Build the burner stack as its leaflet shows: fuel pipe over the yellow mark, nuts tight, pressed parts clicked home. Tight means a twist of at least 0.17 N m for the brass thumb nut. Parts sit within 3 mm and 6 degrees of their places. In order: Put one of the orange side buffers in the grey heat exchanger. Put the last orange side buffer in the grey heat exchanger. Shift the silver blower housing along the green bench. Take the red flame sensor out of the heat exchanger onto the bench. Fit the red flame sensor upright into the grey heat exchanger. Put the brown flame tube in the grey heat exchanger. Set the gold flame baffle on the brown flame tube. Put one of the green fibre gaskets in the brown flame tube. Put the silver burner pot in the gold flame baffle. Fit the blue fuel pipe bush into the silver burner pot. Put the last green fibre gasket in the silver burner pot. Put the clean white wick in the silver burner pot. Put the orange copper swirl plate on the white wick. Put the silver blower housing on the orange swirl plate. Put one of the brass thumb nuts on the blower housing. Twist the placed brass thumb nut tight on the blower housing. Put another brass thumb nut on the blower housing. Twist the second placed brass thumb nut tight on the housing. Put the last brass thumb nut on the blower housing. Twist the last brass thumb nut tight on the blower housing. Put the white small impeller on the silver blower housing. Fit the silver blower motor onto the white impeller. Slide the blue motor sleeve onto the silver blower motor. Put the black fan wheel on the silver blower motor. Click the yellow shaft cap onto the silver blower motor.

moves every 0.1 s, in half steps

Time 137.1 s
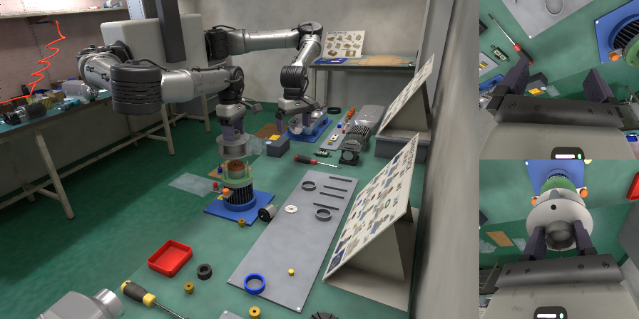C527 R486590479500600499451500413048e442530412 L538598510499600500408500462094e565530584

R500518500
hold
hold
hold
R502500498
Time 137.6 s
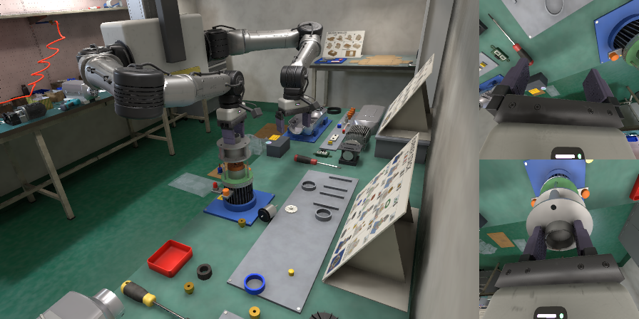C527 R486592479500600499450500413048e442532412 L538598510499600500408499462094e565530584

R502504498
R502506500
R502508500
R500508500
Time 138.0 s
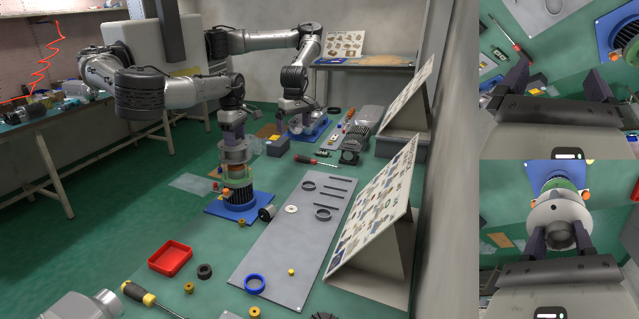C527 R486594479500600499450500413048e442533412 L538598510499600500408499462094e565530584

R500510500
R500508500
R500508500
R500508500
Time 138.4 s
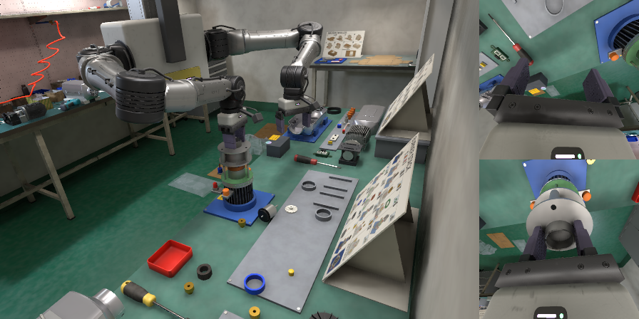C527 R486596479500600499450500413048e442534412 L538598510499600500408499462094e565530584

R500510500
R500510500
R500508500
R500508500
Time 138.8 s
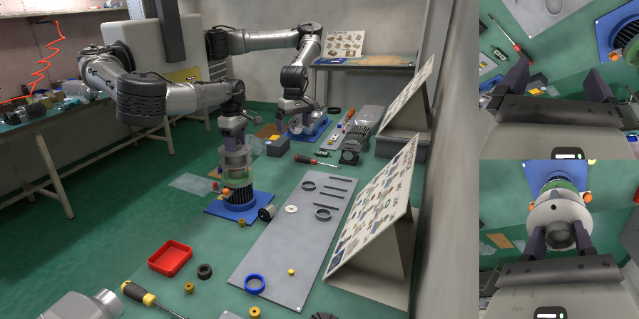C527 R486598479500600499450499413048e442536412 L538598510499600500408499462094e565530584

R500508500
R500510500
R502508500
R502508498
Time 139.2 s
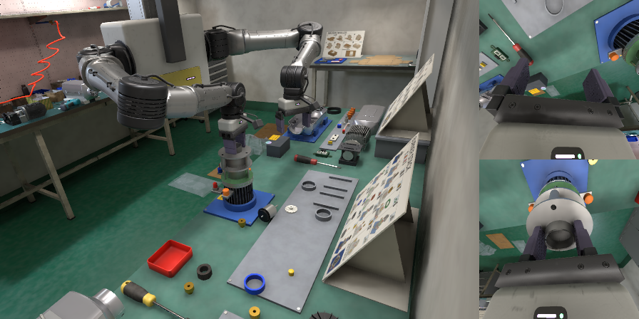C527 R486601479500600499450499413048e442537412 L538598510499600500408499462094e565530584

R500508498
R500510500
R500510500
R500508500
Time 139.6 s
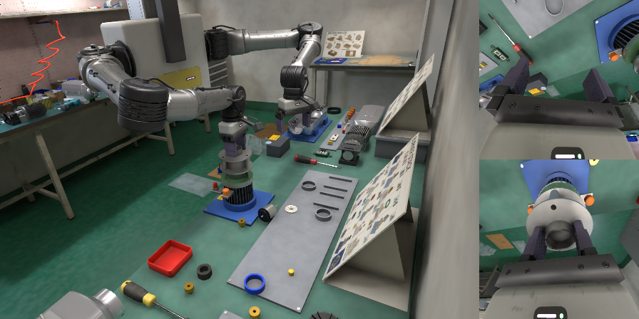C527 R486603479500600499450500413048e442539413 L538598510499600500408499462094e565530584

R500508500
R500508500
R500510500
R500508500
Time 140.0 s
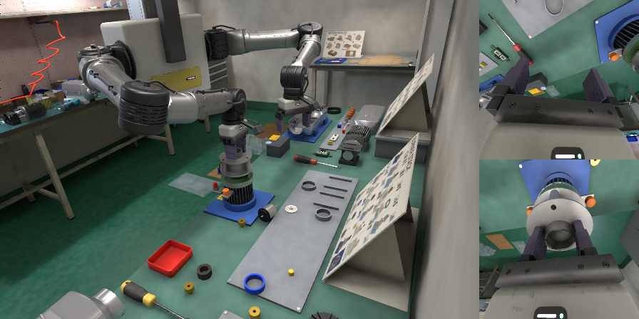C527 R486606479500600499450499413048e442540413 L538598510499600500408499462094e565530584

R500508500
R500508500
R500510500
R500510500
